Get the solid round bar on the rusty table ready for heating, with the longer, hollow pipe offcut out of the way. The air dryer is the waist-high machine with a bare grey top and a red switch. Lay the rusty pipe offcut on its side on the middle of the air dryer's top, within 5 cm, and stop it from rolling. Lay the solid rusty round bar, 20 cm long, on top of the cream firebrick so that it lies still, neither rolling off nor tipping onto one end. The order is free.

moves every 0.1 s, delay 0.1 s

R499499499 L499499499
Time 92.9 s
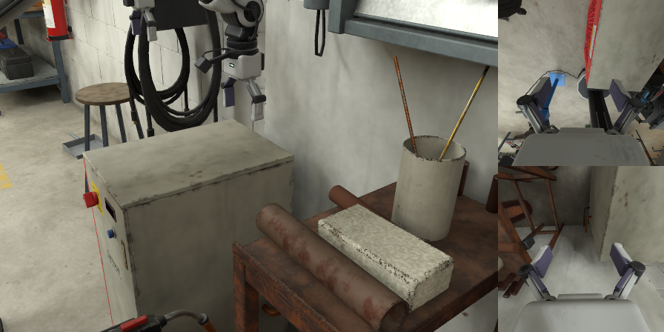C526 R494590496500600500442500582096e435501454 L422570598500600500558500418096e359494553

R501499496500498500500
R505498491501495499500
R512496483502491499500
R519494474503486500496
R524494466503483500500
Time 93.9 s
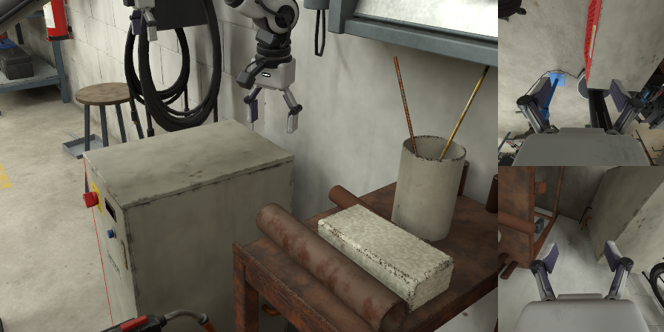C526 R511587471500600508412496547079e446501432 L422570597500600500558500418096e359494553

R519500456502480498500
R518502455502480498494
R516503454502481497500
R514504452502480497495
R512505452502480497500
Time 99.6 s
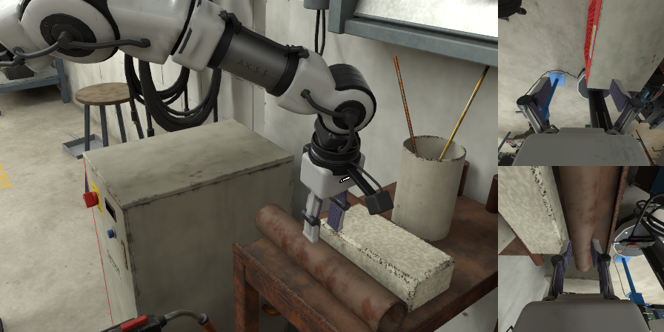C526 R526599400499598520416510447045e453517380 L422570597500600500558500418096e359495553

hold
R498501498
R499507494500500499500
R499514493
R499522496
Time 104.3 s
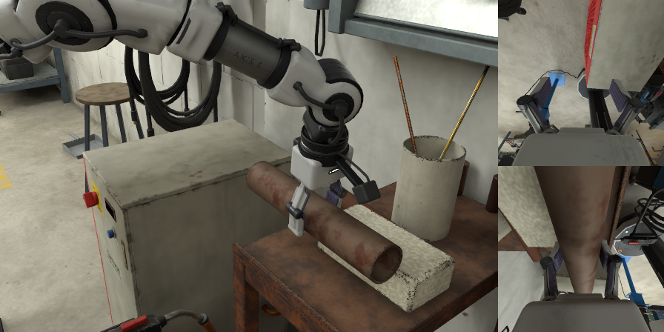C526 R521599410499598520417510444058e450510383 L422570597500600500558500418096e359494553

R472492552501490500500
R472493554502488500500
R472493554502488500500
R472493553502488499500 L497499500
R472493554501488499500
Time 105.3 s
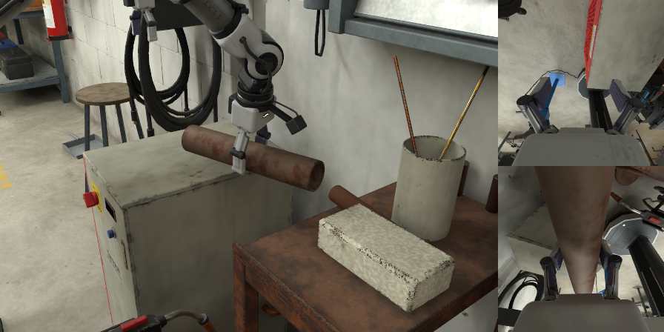C526 R495600464493598520446513417058e445496423 L422570597500600500558500418096e359494553

R472502554502489500500
R473503553502489500500
R473504552502489499500
R474505552502488499500
R474506552502488500500
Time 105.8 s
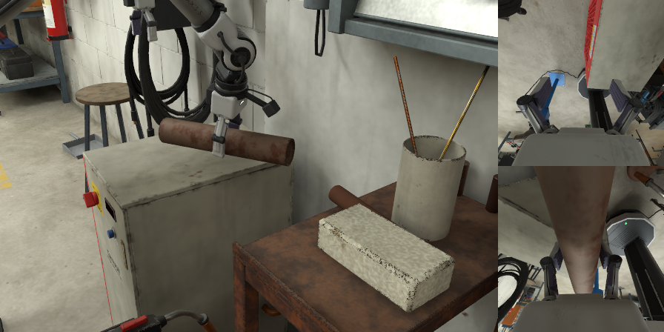C526 R482604491489598519464514408058e437499449 L422570597500600500558500418096e359494553

R474506553502488500500
R474506553502489500500
R474506552502489500500
R474507551502489500500
R474508551502489500500
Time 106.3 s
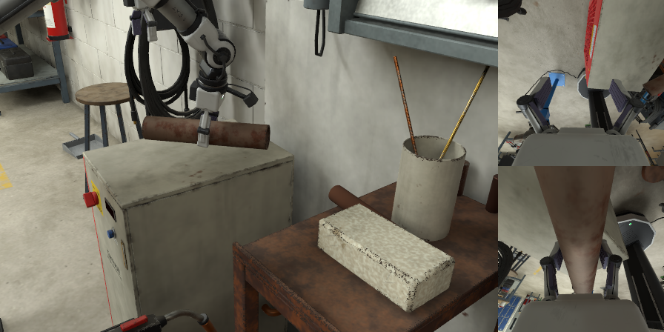C526 R470611518485597518483515403058e427510470 L422570598500600500558500418096e359494553

R474509551502489500500
R476512550502489500500
R477515547502490500500
R481517538502493500500
R485518529
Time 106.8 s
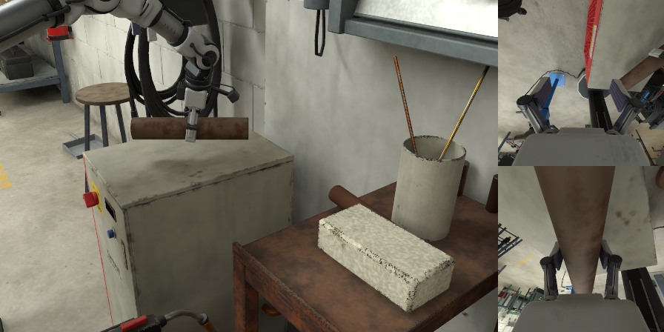C526 R458620543482597515502516401058e422528483 L422570598500600500558500418096e359494553

R490517518502499500500
R494515510
R498511503
R499508499
R500505498
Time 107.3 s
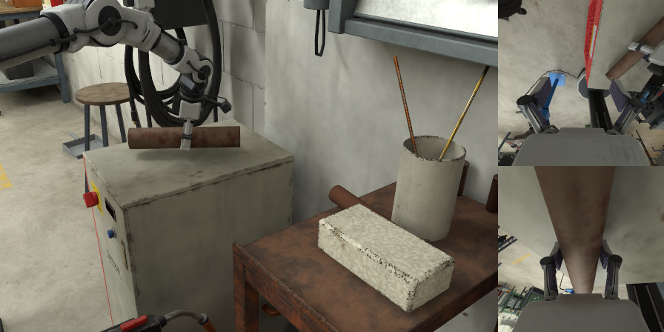C526 R454630551482597516504517402058e421540486 L422570598500600500558500418096e359494553

R500502497
R500498497
R498500498500500500530
hold
hold
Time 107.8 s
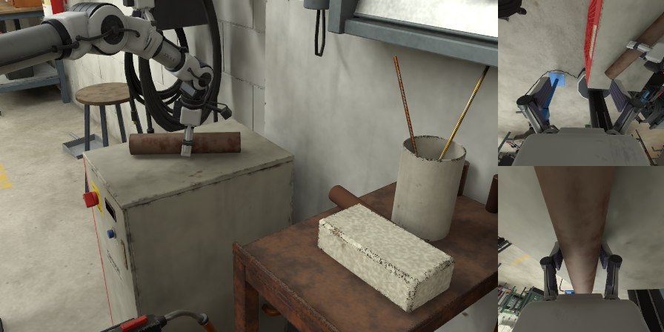C526 R454633551482597516504517402061e422543486 L422570598500600500558500418096e359494553

hold
hold
hold
hold
hold
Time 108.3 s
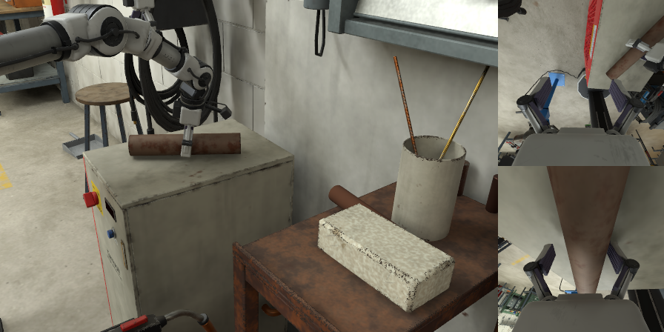C526 R454633551482597516504517402088e422543486 L422570598500600500558500418096e359494553

R499499498
hold
R500494497
R502484495
R506472491500501499500
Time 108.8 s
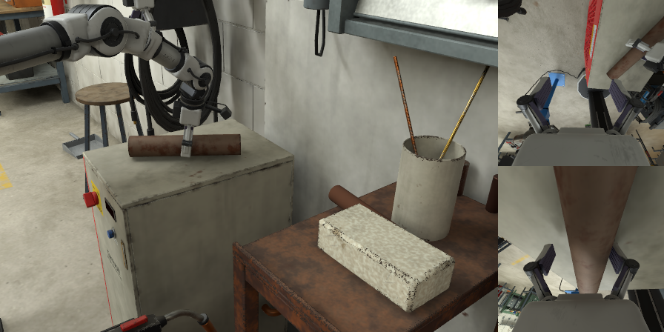C526 R454632551482597516504517402088e422541486 L422570598500600500558500418096e359494553

R512462484500502499500 L499498498
R520462474500505499500
R529470463500510498500
R535481456499513498497
R537487452499514497500
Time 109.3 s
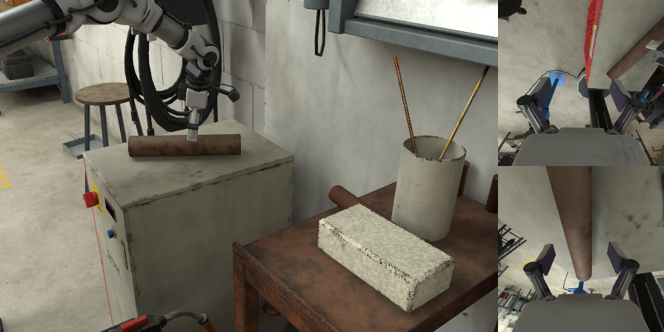C526 R464617540486597519494518402088e425522478 L422570598500600500558500418096e359494553

R538491452498514497493
R537492452498515496500
R538492451498515496494
R537492451498515496500
R538492451498515496494
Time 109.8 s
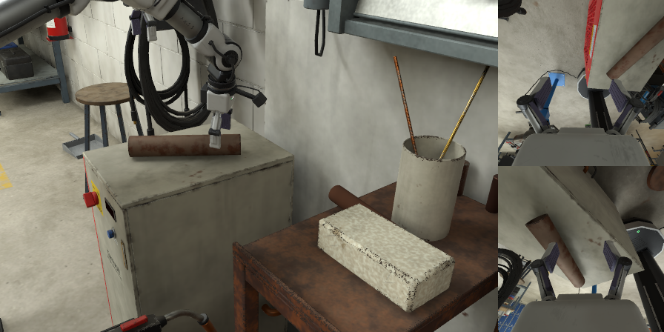C526 R483612516496598519471517406073e435513464 L422570598500600500558500418096e359494553

R538492452498515496500
R538493452499515496495
R538492451499515496500
R538492451498515495495
R538492451498515496500
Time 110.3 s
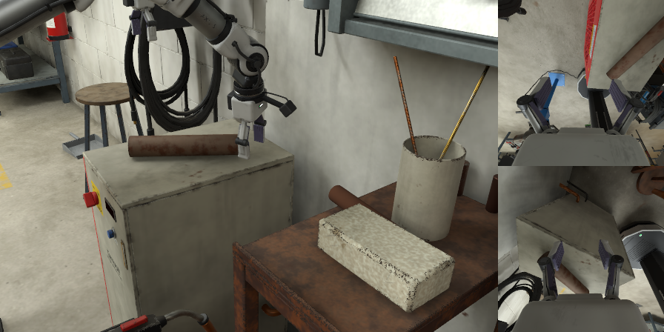C526 R503609493506598518449519416058e445509446 L422570597500600500558500418096e359494553

R538493452498515496500
R538492452498515496500
R538492452498515496500
R538492452498516495500
R538493452498516495497
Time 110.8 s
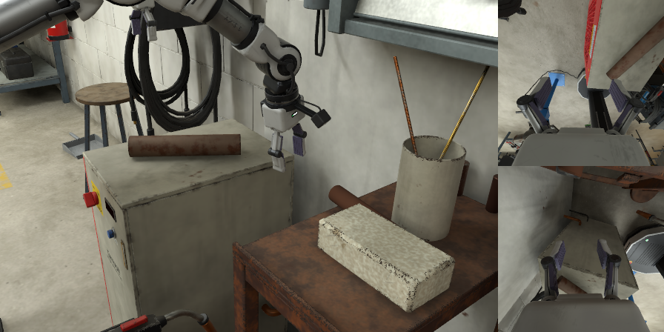C526 R522605469516598514430521431056e452512431 L422570597500600500558500418096e359494553

R537492452498515496500
R536492453498515496500
R534493456498514496500
R527494464498511496500
R517496476499508497500
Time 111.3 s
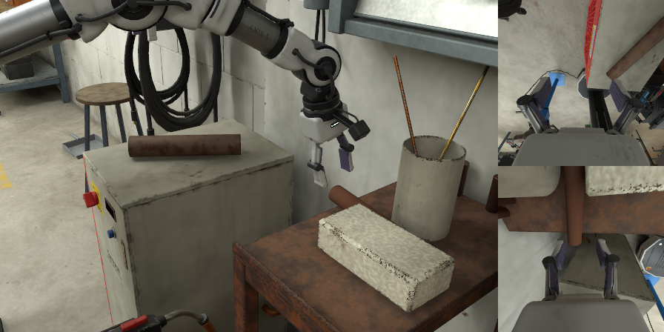C526 R540602447524597507417524450053e457519420 L422570597500600500558500418096e359494553

R510497485499505498500
R506497490499503499500
R504497493499502499500
hold
hold
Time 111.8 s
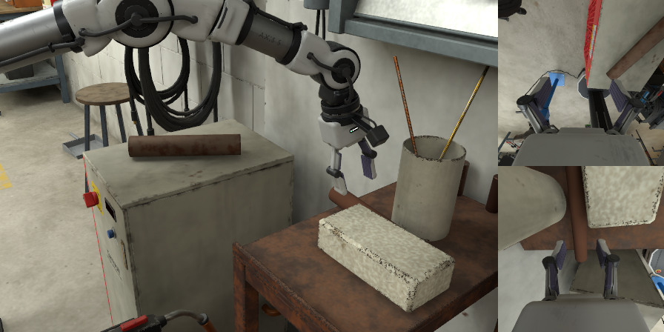C526 R546601440526596504414526456053e458522419 L422570597500600500558500418096e359494553

hold
hold
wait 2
R499499500
hold
hold
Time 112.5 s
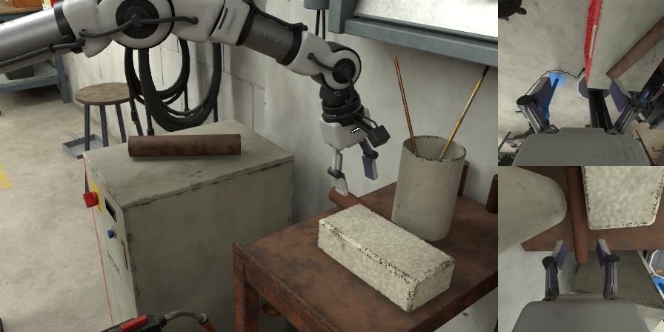C526 R546601440527596504414526456053e458522419 L422570597500600500558500418096e359494553

hold
R501507500
R504515501500499499500
R507524501
R507527501
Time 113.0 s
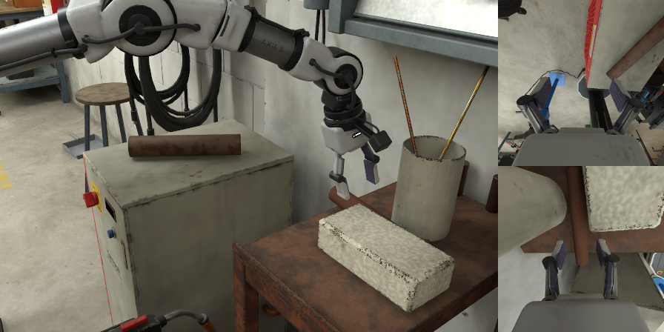C526 R548605440527596504415526455053e460529421 L422570597500600500558500418096e359494553

R505525501
R504519501
R502514501
R501511500
R499507500
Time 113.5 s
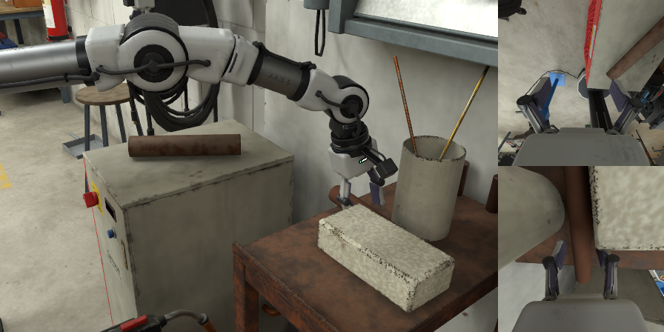C526 R551616441527596504415526455053e462541423 L422570597500600500558500418096e359494553

R499504500
hold
hold
hold
R497498499500500500460
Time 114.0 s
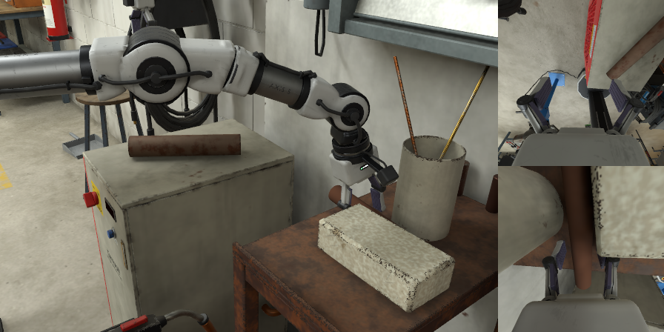C526 R552618441527596504415526455053e462544424 L422570597500600500558500418096e359494553

R497498499500500500460
R497498499500500500460
R497499500500500499463
hold
hold
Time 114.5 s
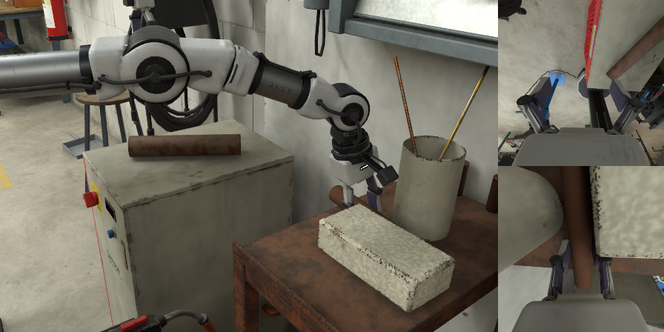C526 R552618441527596505415526455036e462543423 L422570597500600500558500418096e359494553

R498496500
R498492500
R498483501
R498471501
R498458501
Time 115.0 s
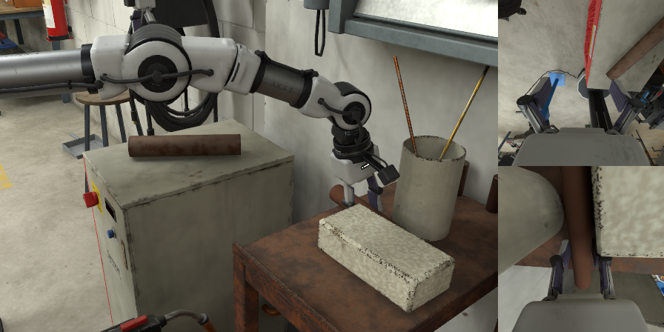C526 R552616441526596504414525455036e462541423 L423570597499600500558500418096e359494553

R495449501
R494454501
R495464500
R496478500
R497486500
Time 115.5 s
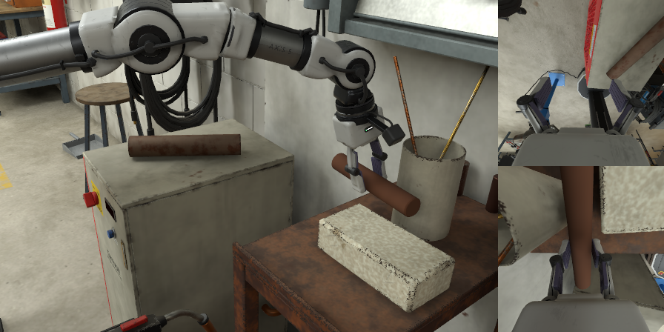C526 R552600441527596505415526455036e460531422 L422570597500600500558500418096e359494553

hold
hold
hold
hold
hold
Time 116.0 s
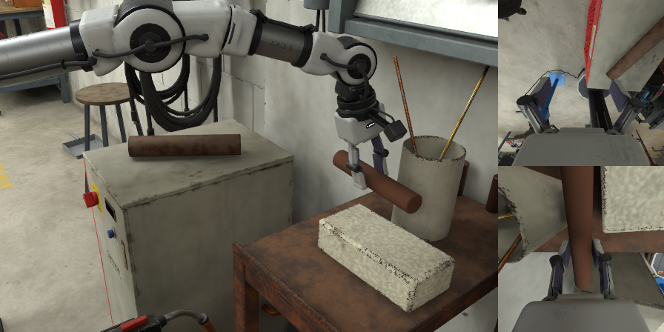C526 R552599442527596505415526455036e460531422 L422570597500600500558500418096e359494553

R495493500
R494492500
hold
hold
hold
hold
